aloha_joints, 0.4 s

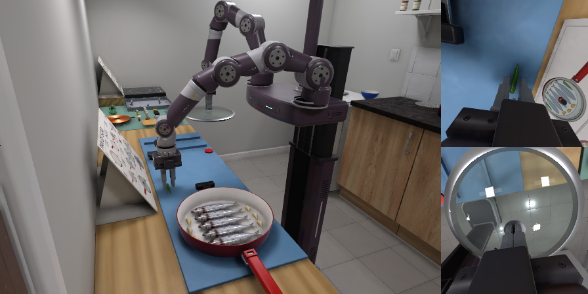R joints 60 21 35 108 0 15 -61, 216 -463 171, 0 0 -100, 0 -100 0, 5. L joints -13 71 25 44 0 41 103, 557 72 39, 0 0 -100, 100 0 0, 21. Torso joints 867. Base. Camera 720 997 577, -34 -86 -39, -93 36 2
[-0.228, 1.232, 0.429, 0.761, 0.000, 0.720, 1.796, 0.23, 1.056, 0.366, 0.619, 1.891, 0.007, 0.265, -1.063, 0.06, 0.867, 0.000, 0.000, 0.000]

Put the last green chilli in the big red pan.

[-0.228, 1.286, 0.411, 0.726, -0.001, 0.722, 1.797, 0.11, 1.056, 0.360, 0.617, 1.895, 0.007, 0.269, -1.063, 0.00, 0.867, 0.000, 0.000, 0.000]
